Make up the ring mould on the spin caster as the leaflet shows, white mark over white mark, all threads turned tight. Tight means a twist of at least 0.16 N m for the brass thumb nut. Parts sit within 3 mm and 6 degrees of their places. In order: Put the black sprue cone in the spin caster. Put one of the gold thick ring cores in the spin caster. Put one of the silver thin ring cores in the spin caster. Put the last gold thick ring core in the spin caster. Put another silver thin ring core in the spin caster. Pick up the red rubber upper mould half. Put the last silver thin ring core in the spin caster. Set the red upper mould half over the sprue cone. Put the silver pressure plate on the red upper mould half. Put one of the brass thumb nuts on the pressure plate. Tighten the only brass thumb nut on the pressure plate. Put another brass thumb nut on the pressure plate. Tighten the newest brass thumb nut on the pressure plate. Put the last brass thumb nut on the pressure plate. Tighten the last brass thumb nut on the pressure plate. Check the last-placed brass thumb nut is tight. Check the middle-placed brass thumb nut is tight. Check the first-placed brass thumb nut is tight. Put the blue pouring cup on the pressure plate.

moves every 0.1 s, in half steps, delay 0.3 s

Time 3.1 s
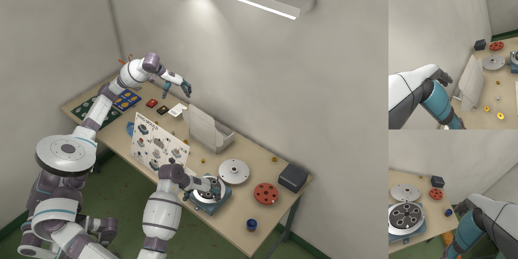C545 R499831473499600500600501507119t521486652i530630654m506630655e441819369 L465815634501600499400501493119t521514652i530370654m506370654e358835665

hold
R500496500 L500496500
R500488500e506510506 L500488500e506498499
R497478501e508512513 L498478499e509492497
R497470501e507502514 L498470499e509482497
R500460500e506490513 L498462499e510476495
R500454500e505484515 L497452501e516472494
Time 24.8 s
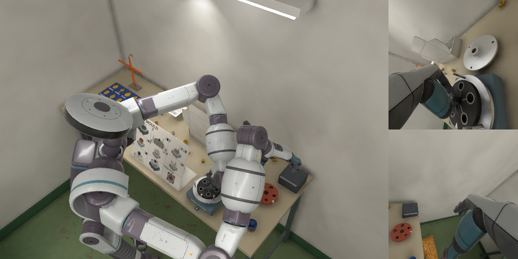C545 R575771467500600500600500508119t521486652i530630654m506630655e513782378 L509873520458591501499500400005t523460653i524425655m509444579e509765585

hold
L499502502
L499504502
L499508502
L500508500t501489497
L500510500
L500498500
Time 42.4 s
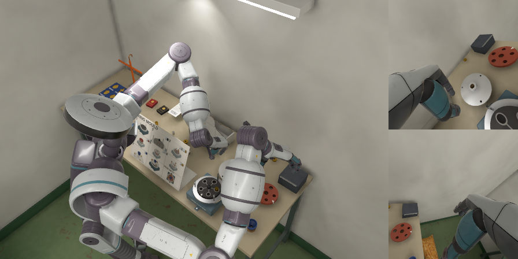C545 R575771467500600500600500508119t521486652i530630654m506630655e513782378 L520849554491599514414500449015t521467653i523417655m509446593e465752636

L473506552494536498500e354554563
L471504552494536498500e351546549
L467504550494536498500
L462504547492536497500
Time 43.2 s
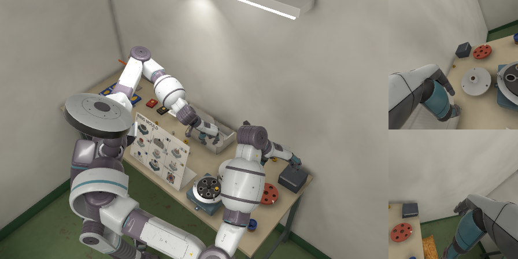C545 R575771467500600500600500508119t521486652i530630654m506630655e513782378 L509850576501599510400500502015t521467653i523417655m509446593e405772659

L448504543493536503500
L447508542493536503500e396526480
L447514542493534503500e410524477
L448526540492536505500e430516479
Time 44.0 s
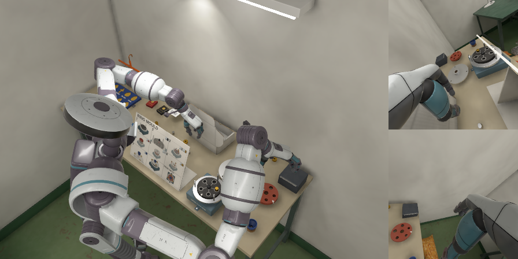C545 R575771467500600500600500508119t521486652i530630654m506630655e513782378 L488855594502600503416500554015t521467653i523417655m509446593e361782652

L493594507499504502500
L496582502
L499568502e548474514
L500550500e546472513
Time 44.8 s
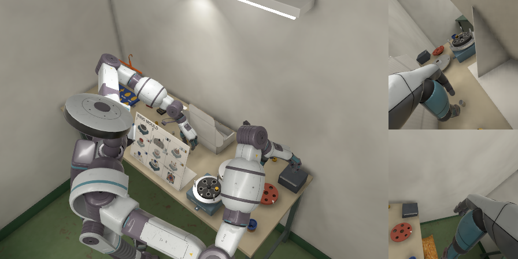C545 R575771467500600500600500508119t521486652i530630654m506630655e513782378 L482887599500600500424500565015t521467653i523417655m509446593e374776656

hold
hold
L498508496
L495518492500502500500
L497524493e521492504
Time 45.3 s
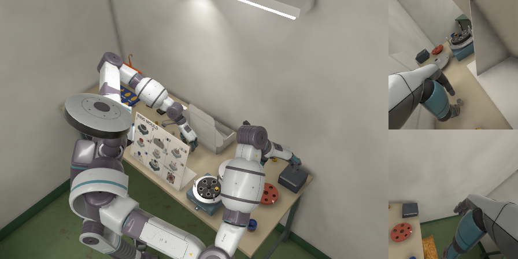C545 R575771467500600500600500508119t521486652i530630654m506630655e513782378 L482889599500600500424500565015t521467653i523417655m509446593e374776656

L497526498e527494503
L498522499
L500518500
L502508501
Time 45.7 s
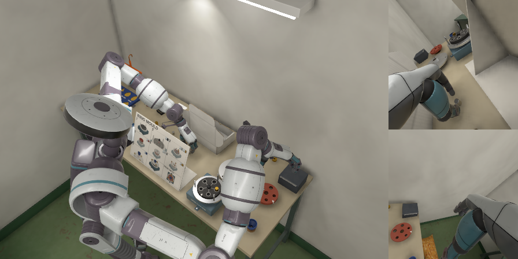C545 R575771467500600500600500508119t521486652i530630654m506630655e513782378 L481893598500600500424500565015t521467653i523417655m509446593e378775657

hold
hold
Lt500496500i501505500
Lt500494500i501506500
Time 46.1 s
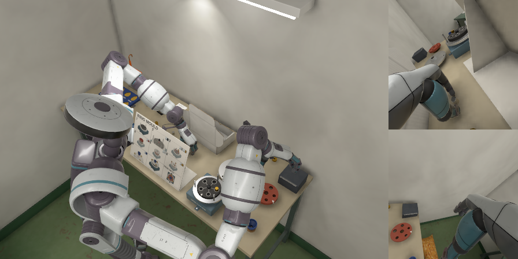C545 R575771467500600500600500508119t521486652i530630654m506630655e513782378 L481896597500600500424500565015t521467653i523417655m509446593e380775657

L500502500i501507500
Lt500495500i501506500
Lt500496500i501506500
Lt500495500i501506500
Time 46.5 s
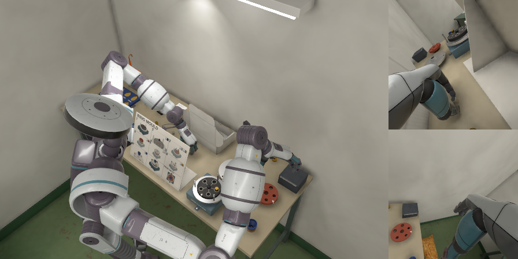C545 R575771467500600500600500508119t521486652i530630654m506630655e513782378 L481896597500600500424500566007t522462653i524423655m509446593e380775657

Lt500498499i500503499
L500500500t500494498i501507497m500500498
Lt501489497i502511496m500501496
Lt501488496i502512496
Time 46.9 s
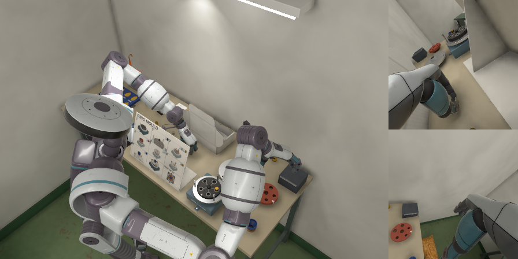C545 R575771467500600500600500508119t521486652i530630654m506630655e513782378 L481896597500600500424500566003t522460654i524427656m509446593e380775657

Lm500500496
Li501512496m500500496
Lm500500496
Lm500500496
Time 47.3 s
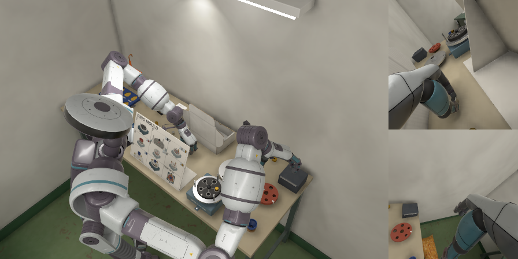C545 R575771467500600500600500508119t521486652i530630654m506630655e513782378 L481896597500600500424500565001t522459653i525428655m509446588e380775657

hold
Lm500500496
hold
Lm500499497
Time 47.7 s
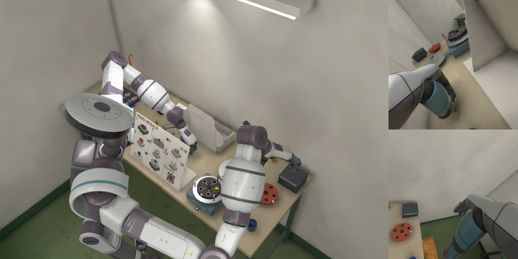C545 R575771467500600500600500508119t521486652i530630654m506630655e513782378 L481896597500600500424500566001t521459653i524428655m509446583e380775657

hold
L501492498
L503478492500504500500m500499499
L507466478500510500500
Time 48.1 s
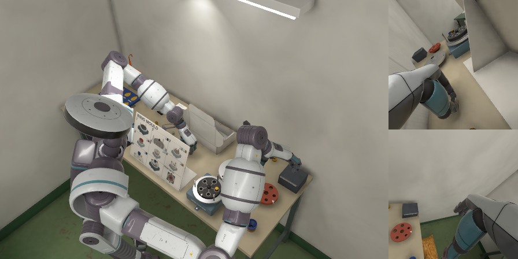C545 R575771467500600500600500508119t521486652i530630654m506630655e513782378 L481896597500600500424500566002t521459653i524428655m509445580e380775657

L514462457500520500500
L520464439500528500500
L526468431499532502500
L527472425499534502500
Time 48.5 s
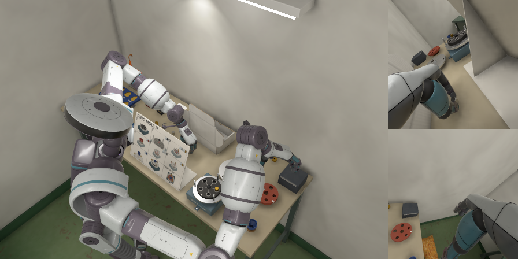C545 R575771467500600500600500508119t521486652i530630654m506630655e513782378 L482890593501600500430500571002t521459653i524428655m509444579e381775657

L527474425499536502500
L526474426500536500500
L525474425500536500500
L525474425499534502500e591502495
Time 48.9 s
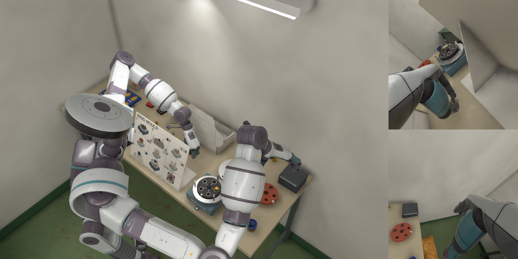C545 R575771467500600500600500508119t521486652i530630654m506630655e513782378 L489883575500600500453500588002t521459653i524428655m509444579e395776659

L525476425497534501500e595500490
L527476425498536499500e601498484
L525478425500536500500
L526476426499534502500
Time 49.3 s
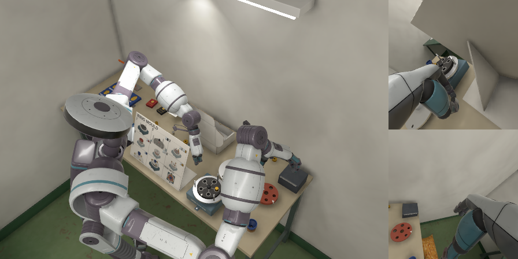C545 R575771467500600500600500508119t521486652i530630654m506630655e513782378 L493878561500600500474500597002t521459653i524428655m509444579e415777657

L526478426499534502500
L525480428500534500500e601496466
L523482432500532500500e596494462
L520484439499528502500
